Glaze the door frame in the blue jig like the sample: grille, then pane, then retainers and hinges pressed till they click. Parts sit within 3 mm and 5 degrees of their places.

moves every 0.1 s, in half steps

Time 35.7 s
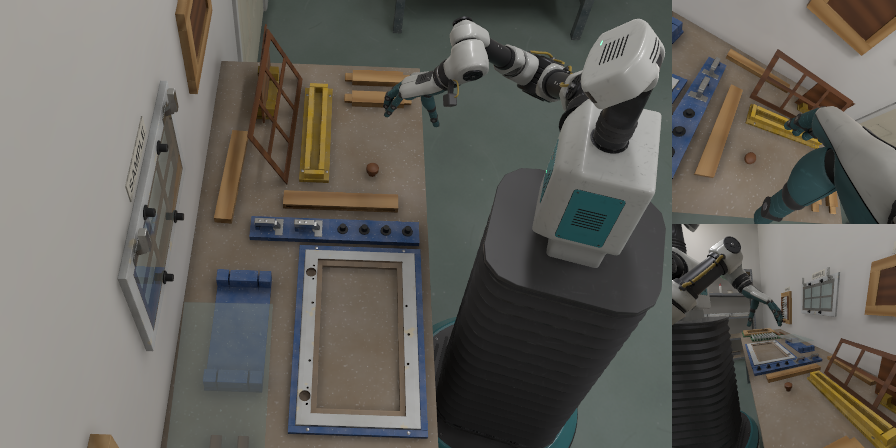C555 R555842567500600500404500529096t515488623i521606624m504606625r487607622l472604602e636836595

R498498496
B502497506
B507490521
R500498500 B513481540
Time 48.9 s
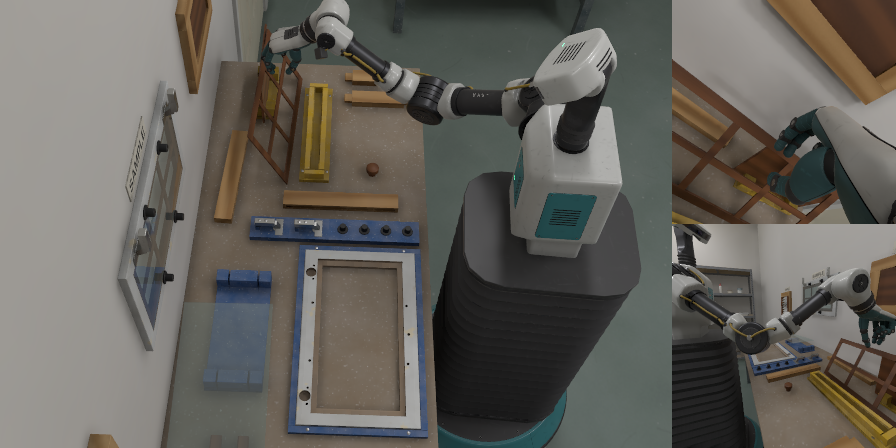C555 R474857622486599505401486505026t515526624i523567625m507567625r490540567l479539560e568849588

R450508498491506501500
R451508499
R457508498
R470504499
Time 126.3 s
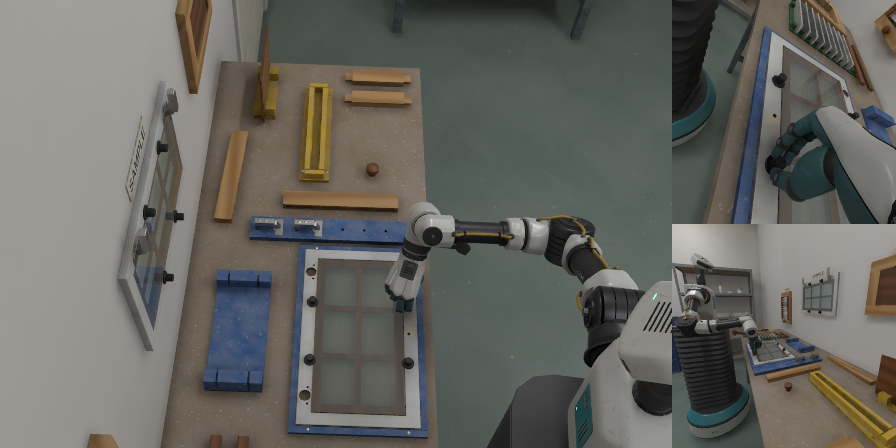C555 R554905478499600500463500407007t515533624i523556624m506554624r490543556l478542551e637849485

R501504502t501508499
R501498502t501505499i500498500m500498500
R502492499t500502500i500499500m500499500
R502488499t500498499i499500499m500500499
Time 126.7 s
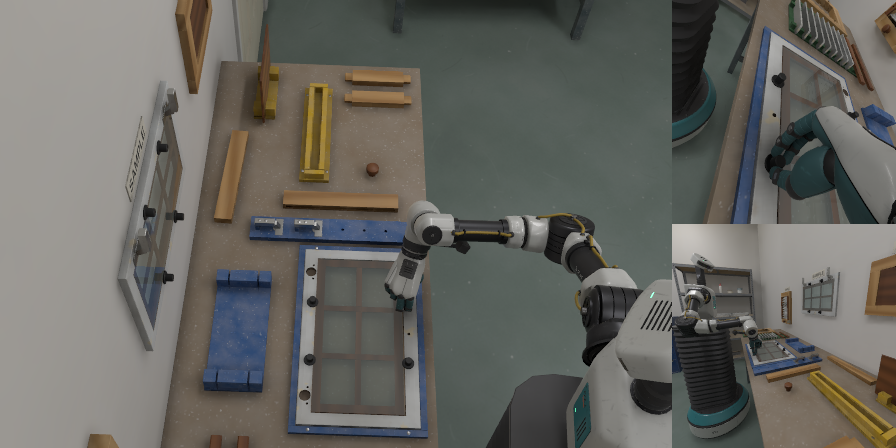C555 R554905478500600500463500407009t515533624i524558625m507556625r490543556l478542551e637848486

R500484497t500496500i499502499m500502499
R500478497t500494500i499504499m500504499
R500468497t500493500i500508500m500510500r500498504l501498502
R502458499t500497500l500499503
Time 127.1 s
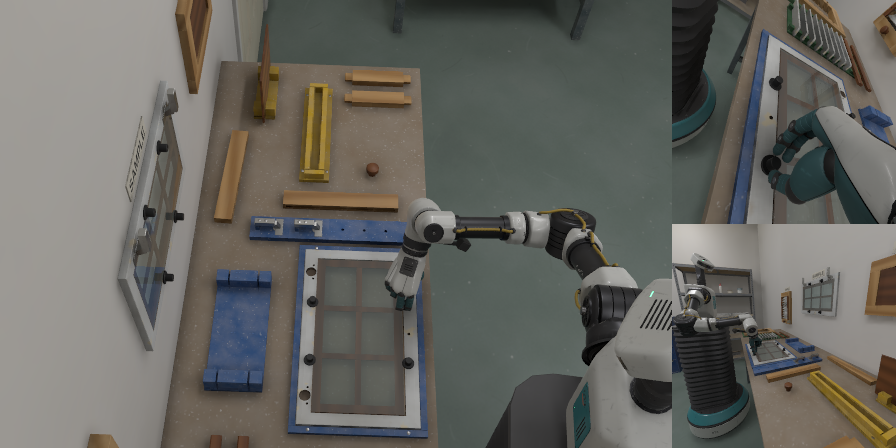C555 R554902478500600500463500407019t515528624i523562624m507561624r490543556l478542551e637846488

R500442497t500499500r500498507l501498506
R500430497l500499504
R500436497r500500503
R502452499r500500502l500500502
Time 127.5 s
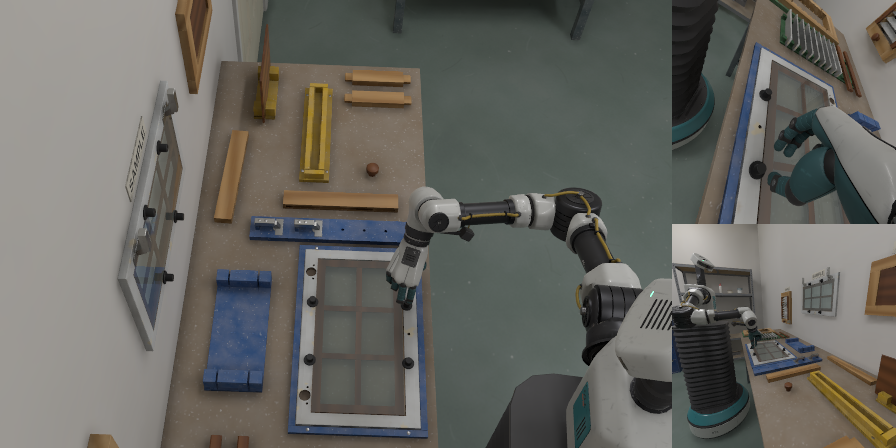C555 R554891478500600501463500407026t515526624i524567625m507568625r490541563l478539557e638834493

R500474497r500500502
hold
Rr500500502l500500502
hold
hold
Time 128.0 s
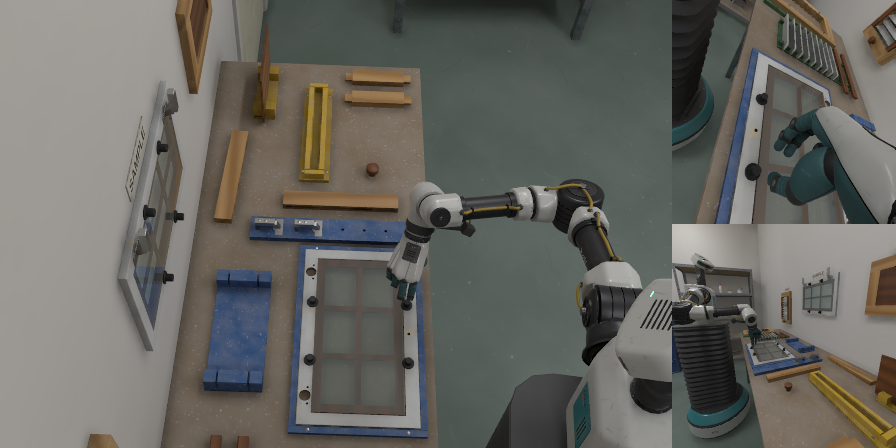C555 R554888478500600500463500407026t515526624i524567625m507568625r490541566l478539559e638831494

Rl501500500 B500499501
B499497502
B498493505
B496489508
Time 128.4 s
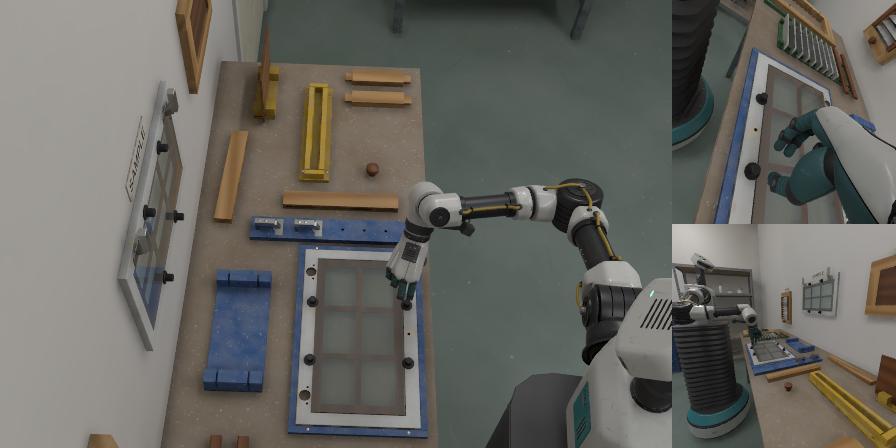C555 R553888478500600500464500407026t515526624i524567625m507568625r490541566l479539559e638831495

B495485512
B494481514
B494478517
B493475519
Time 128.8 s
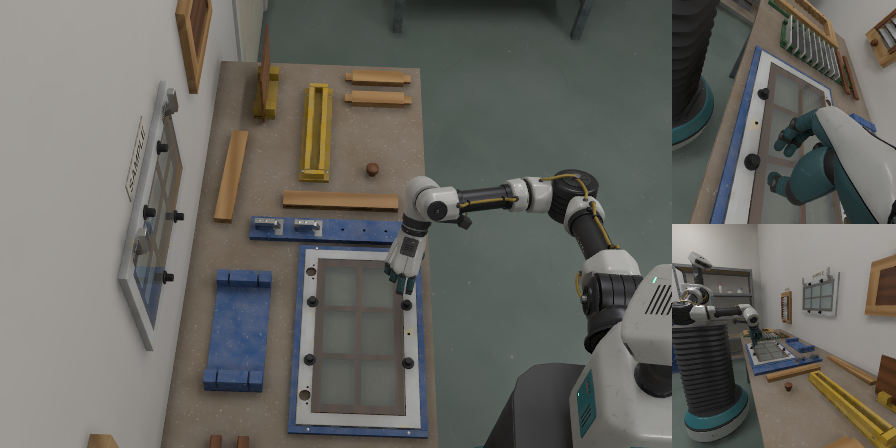C555 R553888482500600500467500406026t515527624i524567625m507568625r490541566l479539559e636831502

B492472522
B490468524
B489466526
B489463528
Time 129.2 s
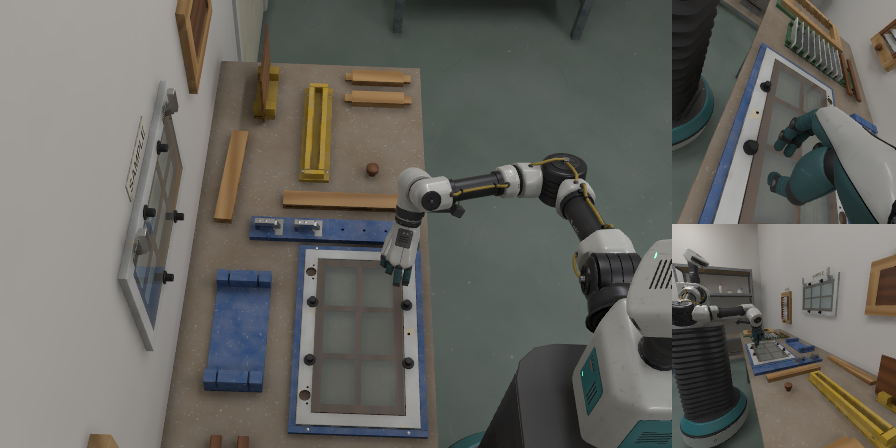C555 R550888489500600500474500404026t515527624i524567625m507568625r490541566l479539559e633831514

B489461530
B488459531
B487457533
B487455534
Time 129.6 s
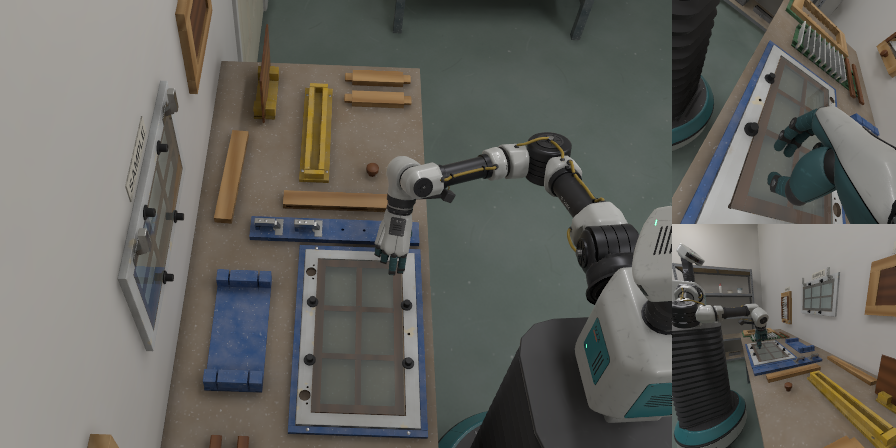C555 R548888496500600500481500402026t515527624i524567625m507568625r490541566l479539559e627831529

B487454535
B487453535
B487453536
B487453536
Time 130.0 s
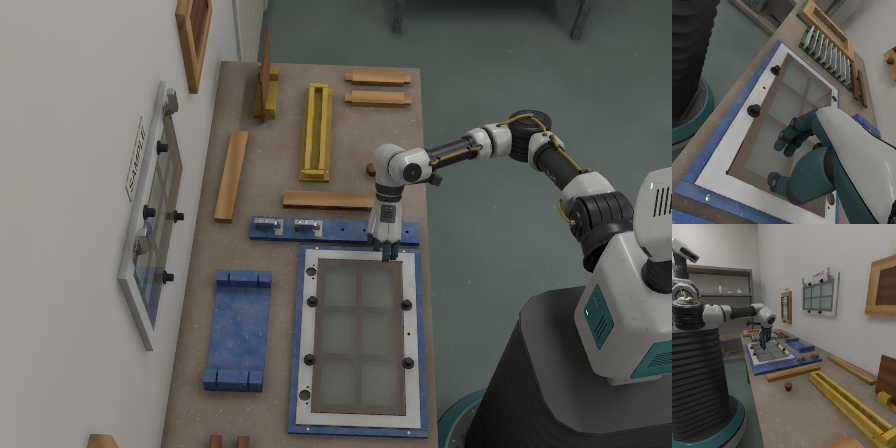C555 R542888506500600500492500400026t515527624i524567625m507568625r490541566l479539559e618831546

B486453537
B486453536
B487454535
B487455534
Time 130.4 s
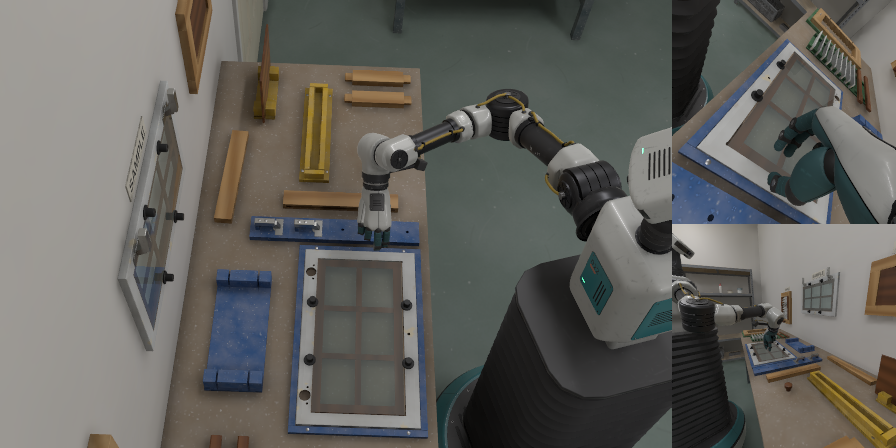C555 R537888514500600500502500400026t515527624i524567625m507568625r490541566l479539559e608831562

B488457533
B488458532
B489460530
B489462529
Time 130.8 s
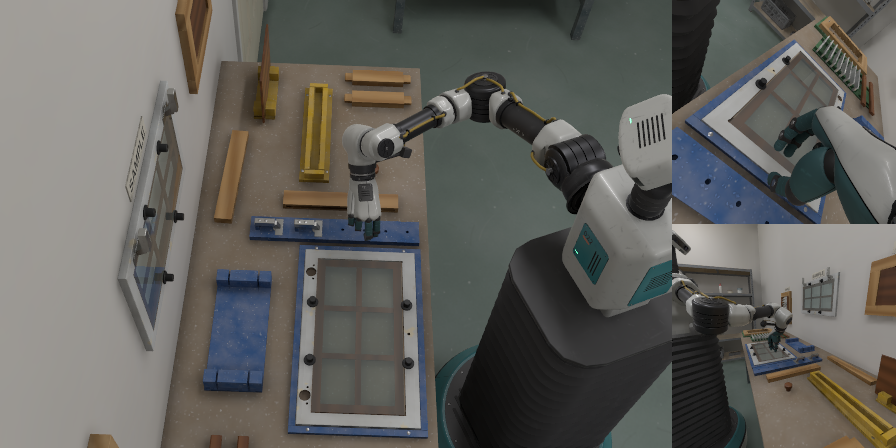C555 R531888521500600500512500401026t515527624i524567625m507568625r490541566l479539559e597831576

B490466526
B490468524
B491471522
B492474520
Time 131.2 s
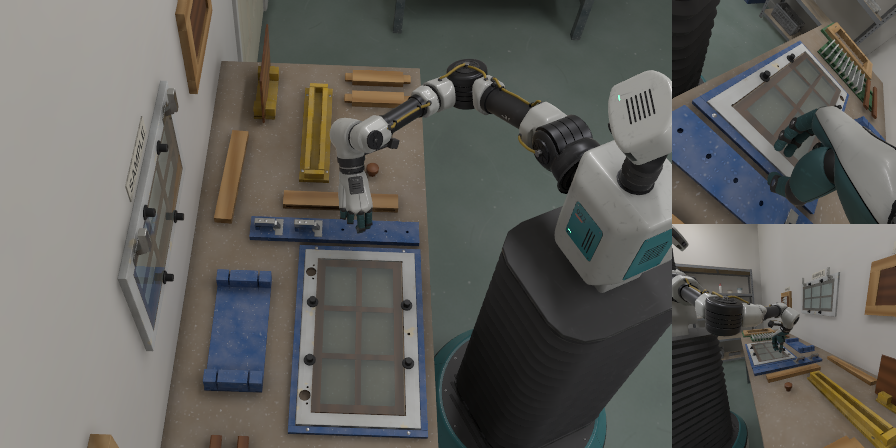C555 R526888526500600500519500402026t515527624i524567625m507568625r490541566l479539559e588831585

B493478518
B494481515
B495485512
B497488509
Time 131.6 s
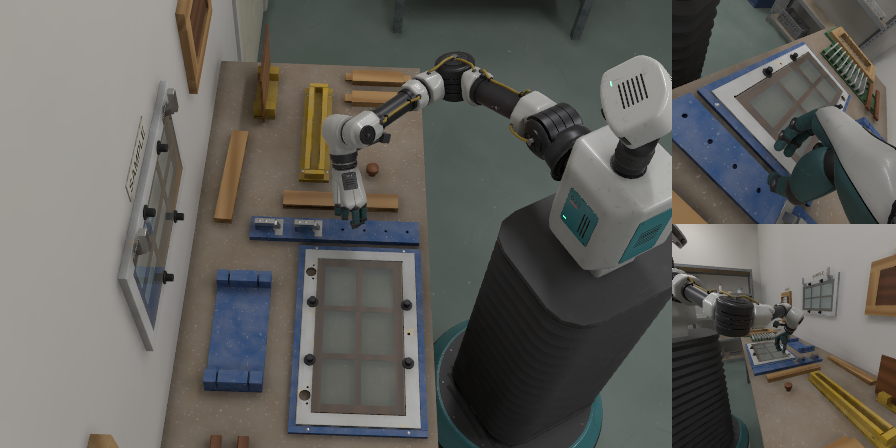C555 R522888529500600500523500403026t515527624i524567625m507568625r490541566l479539559e582831591

B498492506
B499496503
hold
hold
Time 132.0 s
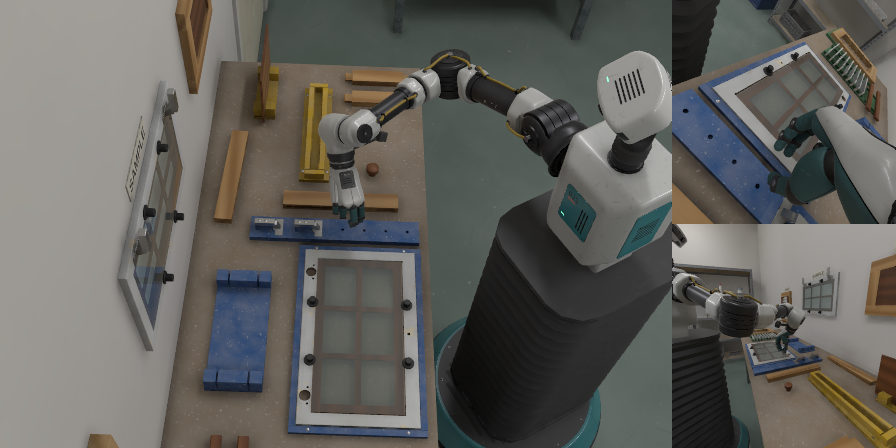C555 R521888530500600500524500403026t515527624i524567625m507568625r490541566l479539559e581831592

hold
hold
R500498500
R492498500500504504500
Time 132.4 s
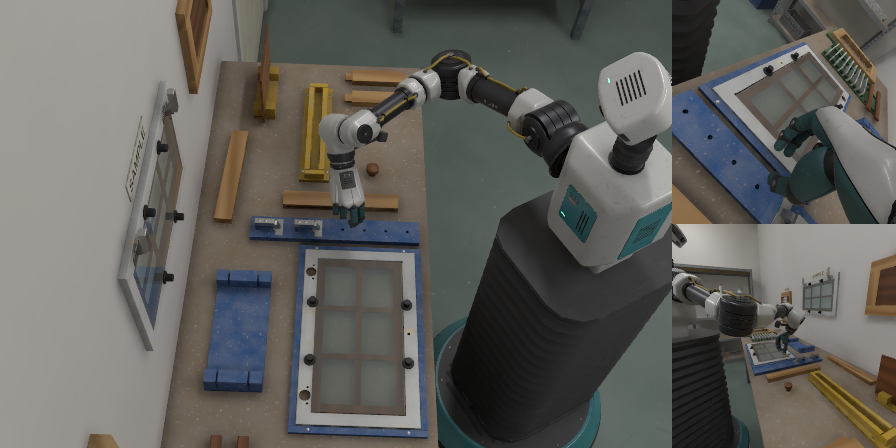C555 R521888530500600500524500403026t515527624i524567625m507568625r490541566l479539559e581831592

R480498502500508508500
R458504506498514514500
R438510508498518518500
R424518508496522522500
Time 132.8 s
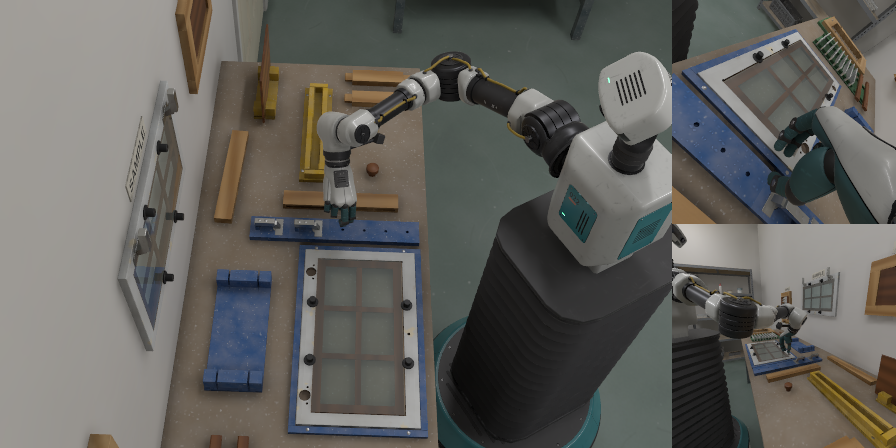C555 R514889531492600499517501401026t515527624i524567625m507568625r490541566l479539559e581833591

R422522510498524524500
R430524510498524524500
R440520508498520520500
R458514504498514516500
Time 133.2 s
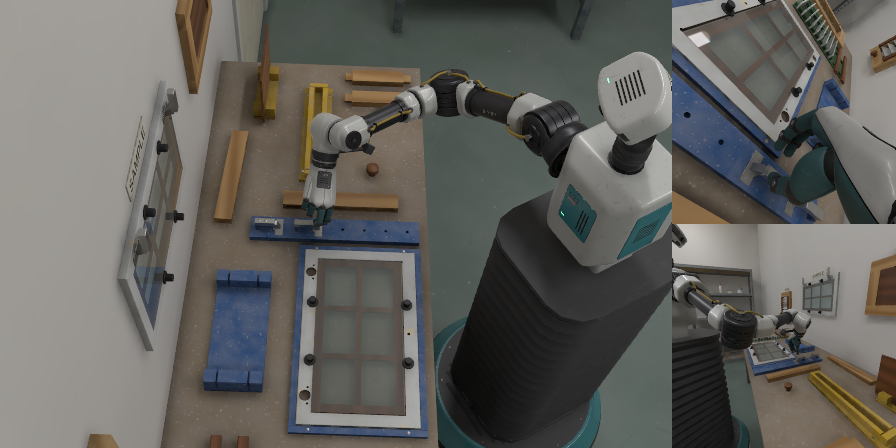C555 R501893533480598500503501400026t515527624i524567625m507568625r490541566l479539559e581842586

R472508502500510510500
hold
R496500498500502502500
hold
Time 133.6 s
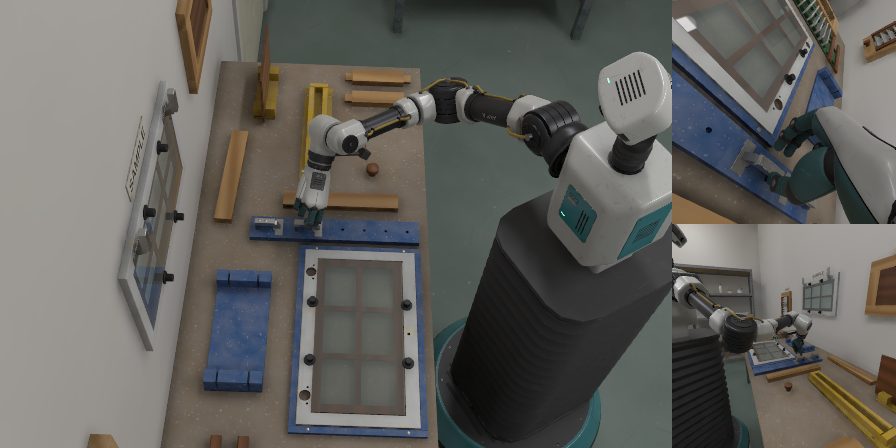C555 R496895533475597501497500400026t515527624i524567625m507568625r490541566l479539559e581845584

hold
hold
R502506500
R502516500
R502526500500500502500
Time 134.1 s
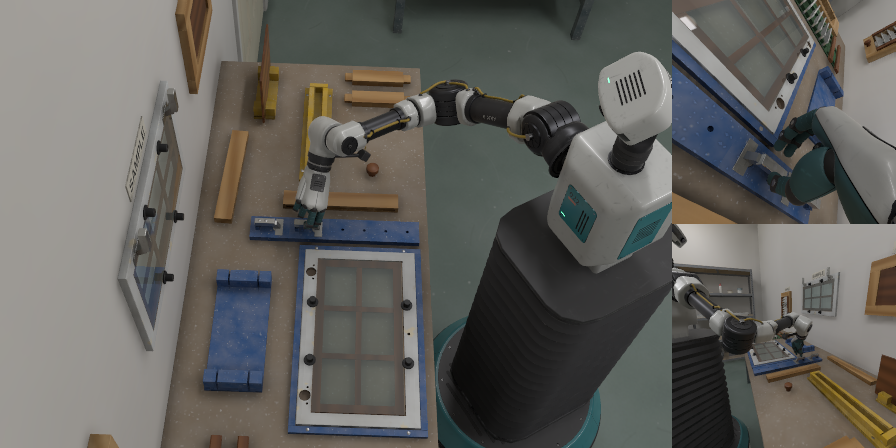C555 R496897533475597500498500400026t515527624i524567625m507568625r490541566l479539559e581846584

R502528498t500504500i500497500m500496500
R502526500
R502520498i500497500m500496500
R502510500t500503500i500496500m500496500
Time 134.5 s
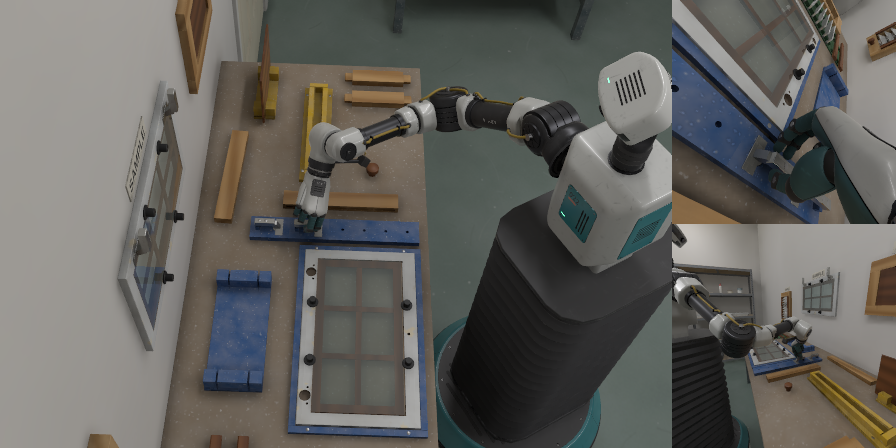C555 R496902533474597500498500400018t515530624i524564625m507564625r490541566l479539559e582850582

R502504498t500503500m500496500
Rt500503500i500496500m500496500
Rt500503500i500496500m500496500
Rt500499500i500496500m500501500
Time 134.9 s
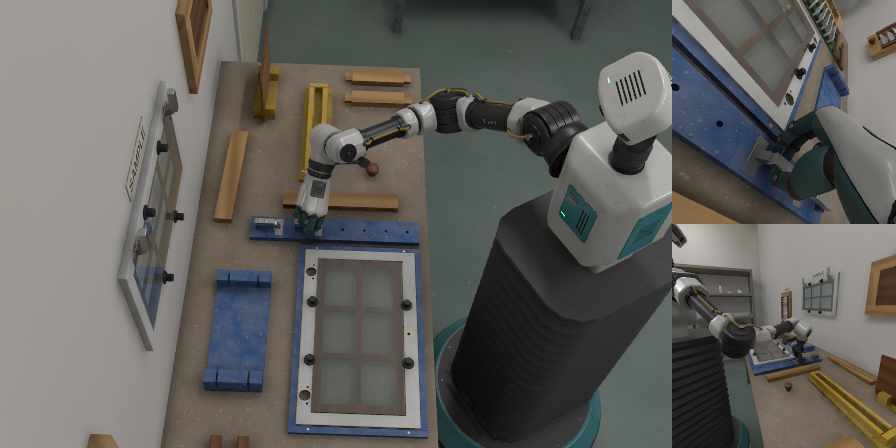C555 R496903533474596500498500400013t515532624i524560625m507560625r490541566l479539559e582850581

Rt500504499i499499500m499498499
Rt501510497i499498499m499496498r500500497l500500498
R502496500t501515495i499495497m499493497
R502492500m500494498l500500497
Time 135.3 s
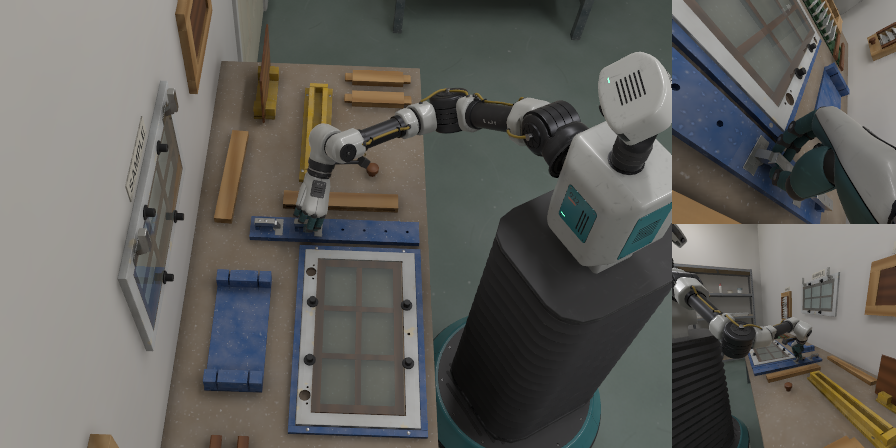C555 R496903534474597500498500400011t515534624i524561625m506560625r490541563l479540558e582850581

R502484498t501513496i499493498m500494498r500500497
R502476496l501500498
R502466486m500493497r500500497l501501498
R502454472r499500497l501501498
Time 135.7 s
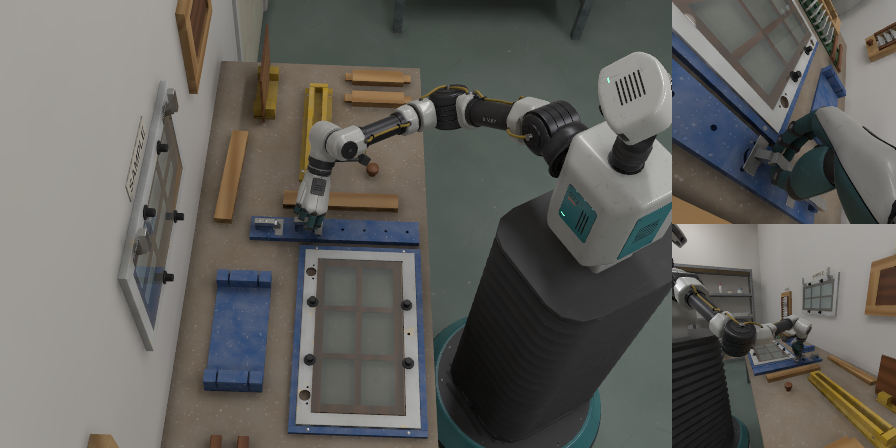C555 R496899532474597500498500400011t515534624i524560625m506560625r491541561l479540555e581849582

R500448446
R498448422i499494498r500501497l500500498
R498460398500500502500
R497474384r500501498l500500498
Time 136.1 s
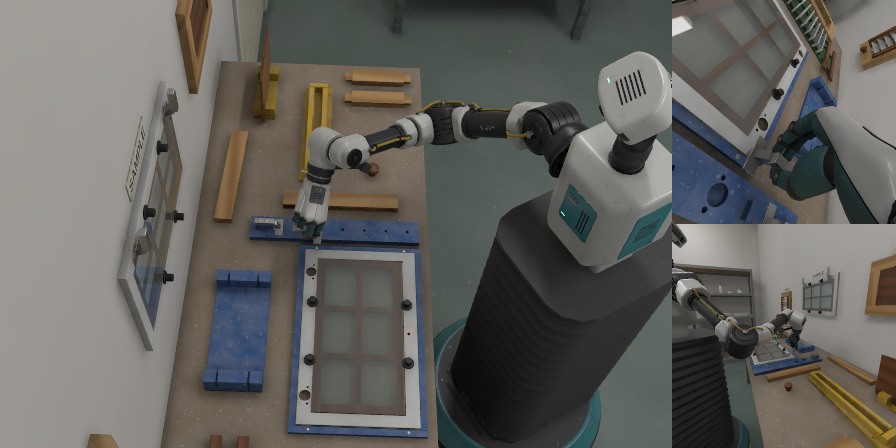C555 R495891518473596500498500400011t515534624i524560625m507560625r490541558l479540553e578855574

R497488378
R497494378500500502500
R497496378500500504500r499501499l500501499
R499496376
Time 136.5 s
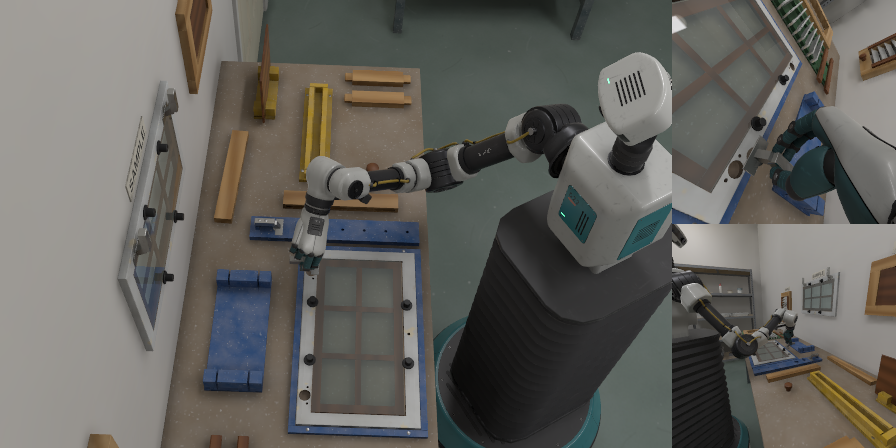C555 R494890495472596500498500400011t515534624i524560625m507560625r490542557l478541551e575868548

R499496376
R499496376500500502500
R497496378500500504500
R497496376
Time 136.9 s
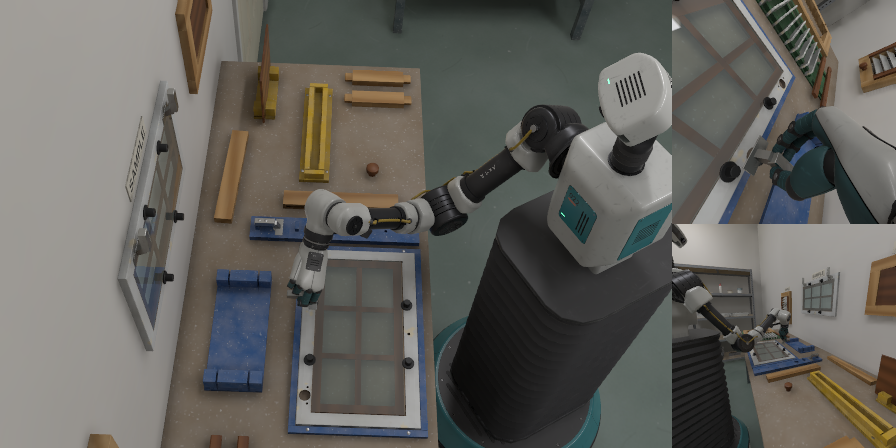C555 R493890471471596500498500400011t515534624i524560625m507560625r490542556l478541551e575872521

R497496378500500504500
R499496378
R499496380500500504500
R499496380
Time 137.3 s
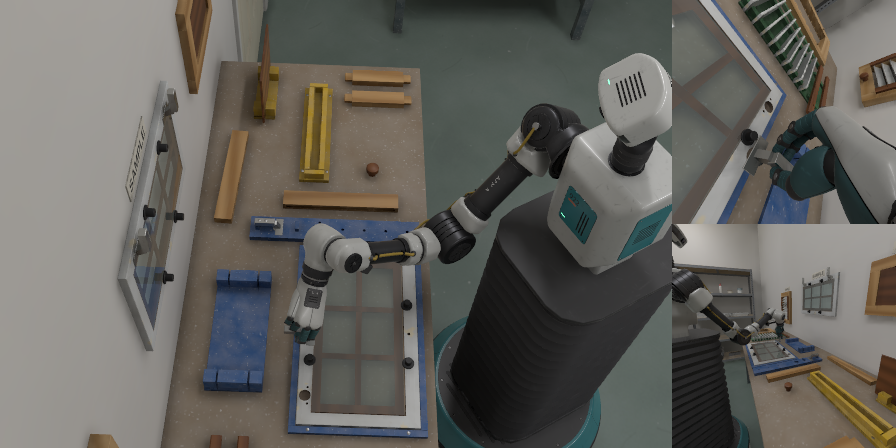C555 R493890452470595500498500400011t515534624i524560625m507560625r490542556l478541551e576867500

R497498382
R497502388500500504500
R500508402
R502514418
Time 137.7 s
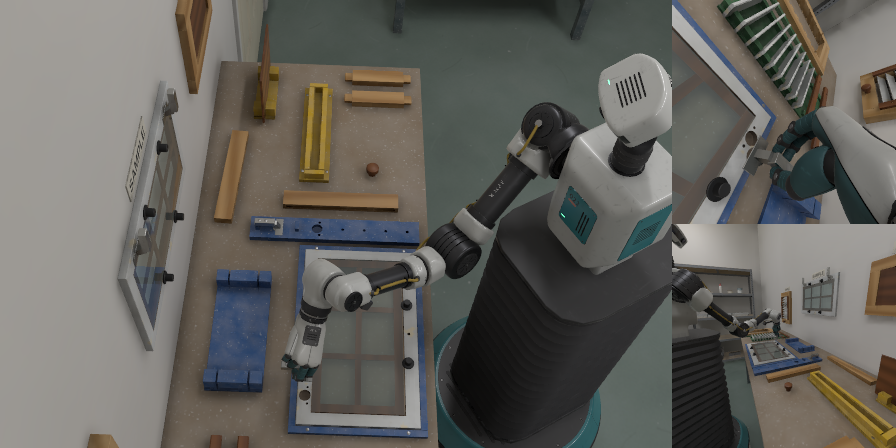C555 R492892429468595501498500400011t515534624i524560625m507560625r490542556l478541551e576859485

R502516438
R500514458
R502506476
hold
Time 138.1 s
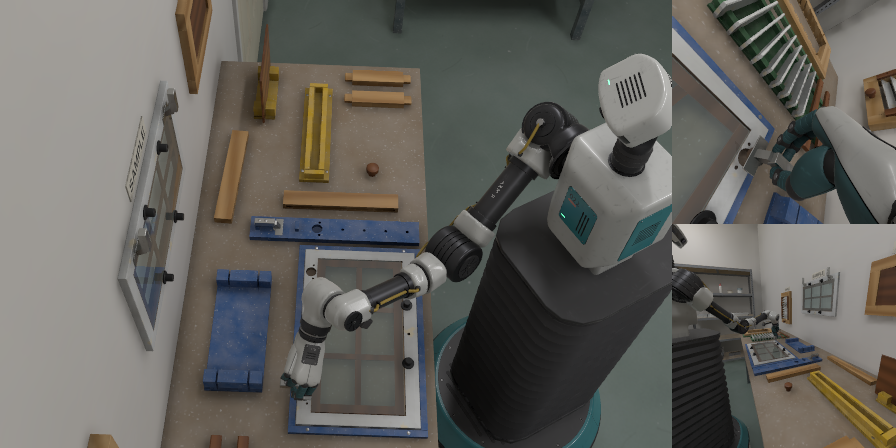C555 R491895421468595501498500400011t515534624i524560625m507560625r490542556l478541551e575854480

hold
R502496500
hold
hold
R502506500498498510500
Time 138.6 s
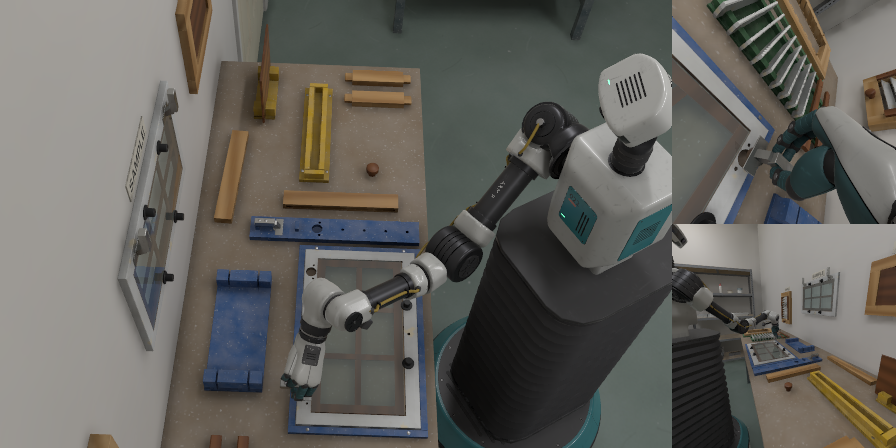C555 R491895421467595500498500400011t515534624i524560625m507560625r490542556l478541551e575854480

R500514500496496516500
R502522500496496514500
R500518500
R502516500
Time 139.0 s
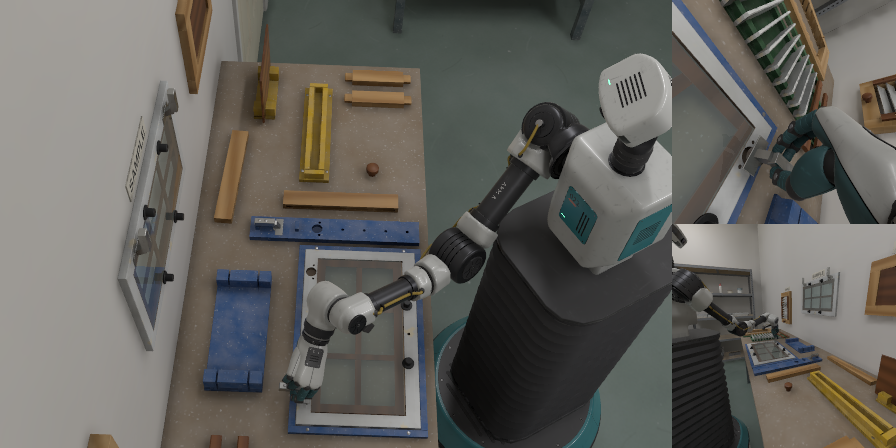C555 R491899421461592498500498400011t515534624i524560625m507560625r490542556l478541551e578857481

R504512498
R506506498
R508502496
R506500498
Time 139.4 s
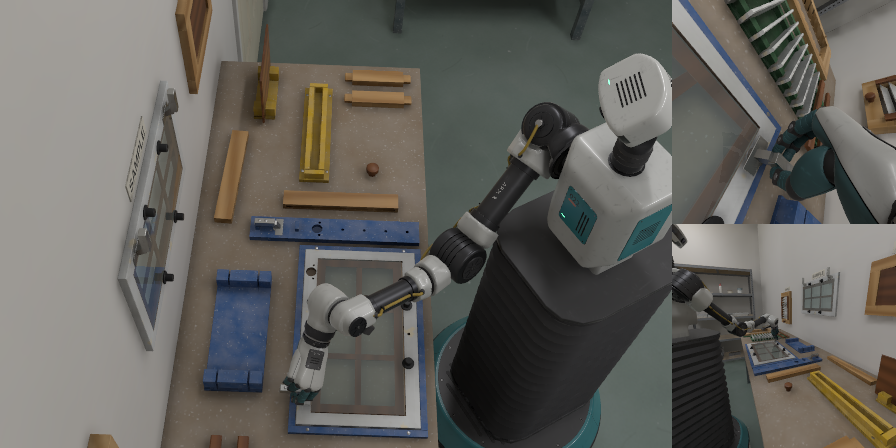C555 R491901421461592498500498400011t515534624i524560625m507560625r490542556l478541551e578858481

R502500500500500498500
R500500504500500494500
R498498504500500492500
R498498500500500490500
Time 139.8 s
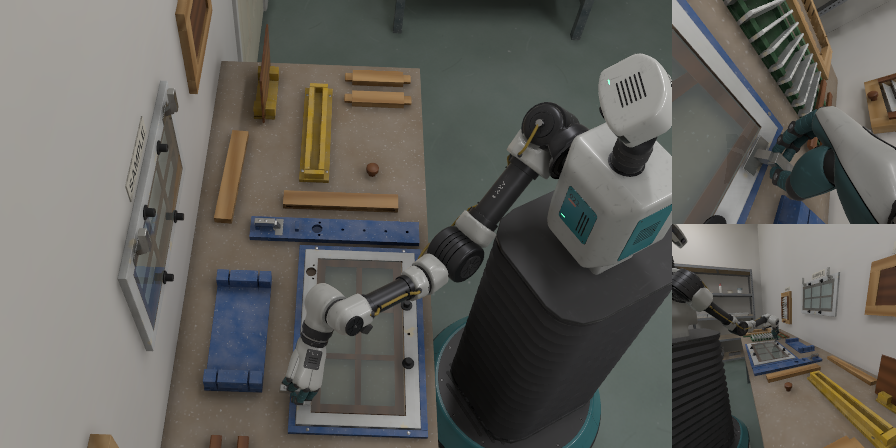C555 R491901421464593498500497400011t515534624i524560625m507560625r490542556l478541551e577857482

R498502498500500488500
R496502498500500488500
R496502500500500488500
R498498500500500492500
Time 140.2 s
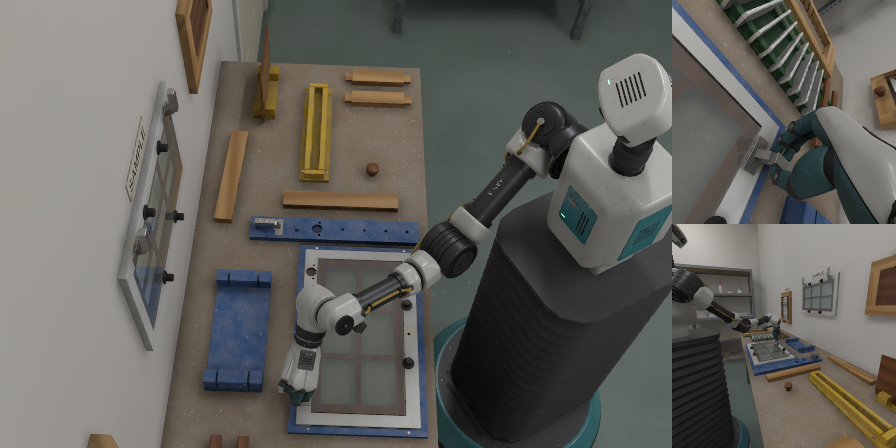C555 R490902421472596498500498400011t515534624i524560625m507560625r490542556l478541551e572853482

hold
hold
hold
Rt500506499i500497499m499496499
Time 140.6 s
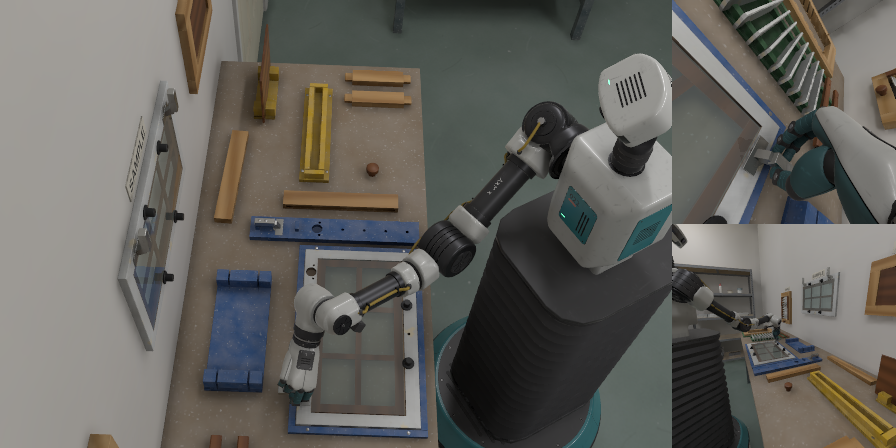C555 R490902421473596498500498400011t515534624i524560625m507560625r490542556l478541551e571852482

Rt500501500i500499500m500499500
R504498500t500498500i500502500m500502500
Rt500498500i500503500m500503500
hold
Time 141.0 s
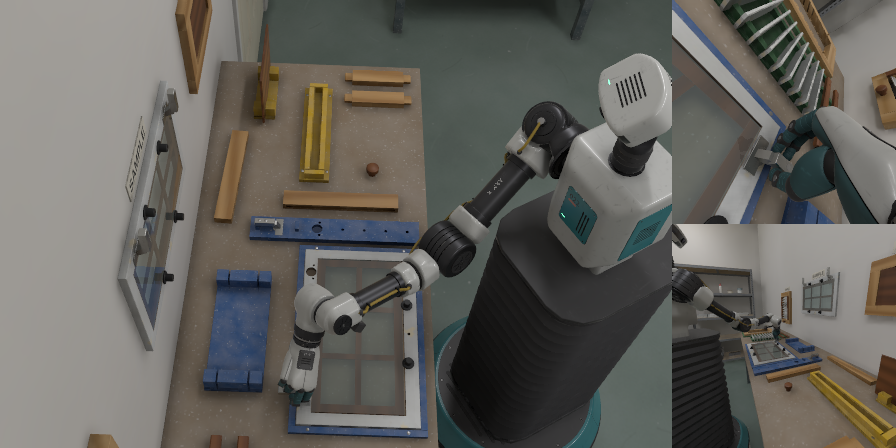C555 R490903421472596498500498400016t515531624i524562625m506562625r490542556l478541551e571852482

Rm500501500
Rm500501500r500499502l500499502
Rt500499500i500501500m500501500r500499504l500499503
R506496500500500498500
R512496500498502494500t500499500m500501500r500499506l501499505
